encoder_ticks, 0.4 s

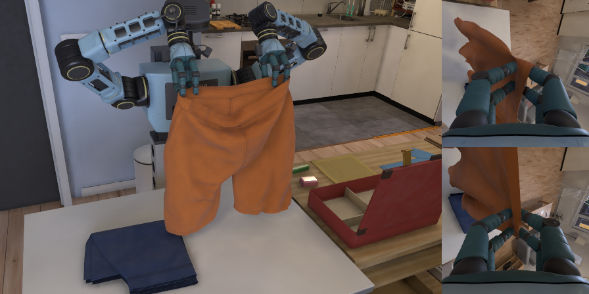R joints 136 38 -81 110 99 -100 73, 424 -108 1301, 64 0 -77, 77 0 64, 2, tips 19 -11 131, 19 7 130, -19 9 130, -19 -10 131. L joints 149 51 -95 115 -75 94 64, 422 172 1300, 64 0 -77, 77 1 64, 0, tips 19 8 128, 19 -4 128, -19 -5 129, -19 6 128. Torso joints 695. Base. Camera 1398 -405 1677, -82 34 -47, 36 93 4
3592,2485,1125,3300,3173,907,2877,2,19,-11,131,19,7,130,-19,9,130,-19,-10,131,3738,2629,967,3357,1189,3114,2781,0,19,8,128,19,-4,128,-19,-5,129,-19,6,128,695,0,0,2048

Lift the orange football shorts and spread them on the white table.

3592,2485,1126,3300,3173,906,2877,0,19,-10,131,19,7,130,-19,8,130,-19,-7,130,3739,2629,967,3357,1189,3114,2781,0,18,-14,115,19,27,103,-19,28,102,-19,-27,103,695,0,0,2048
